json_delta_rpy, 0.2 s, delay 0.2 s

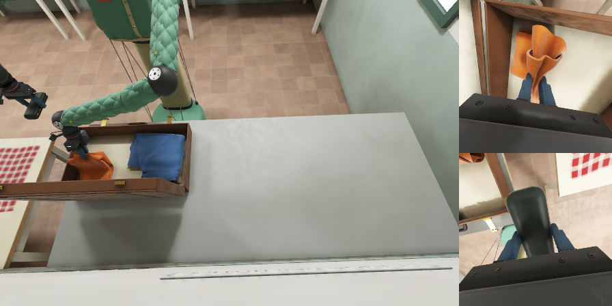R 543 -439 1072, 0 0 -100, 0 -100 0, 60. L 758 -221 932, 41 0 -91, -91 -1 -41, 15. Base. Camera 1229 510 1894, -44 -1 -90, 2 100 -2

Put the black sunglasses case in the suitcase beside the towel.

{"right": {"grip": 0.45}, "left": {"position": {"x": -11.5, "y": -0.6, "z": -9.5}, "grip": 0.08}}
